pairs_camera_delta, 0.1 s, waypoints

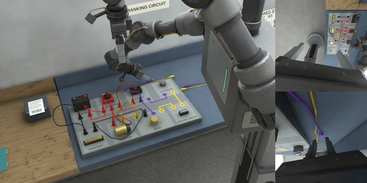R 47 -86 1833, 62 30 72, -54 -50 68, 28. L -58 -141 1048, 6 78 63, -12 -62 78, 110. Base. Camera 1135, -5 -78 -63

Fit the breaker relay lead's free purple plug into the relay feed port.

R: position x=+0 y=+0 z=+0 rotation rx=+0.1 ry=+0.1 rz=+0.8 | L: position x=+1 y=+0 z=+0 | base forward=+0 left=+0 turn_left=+0.0
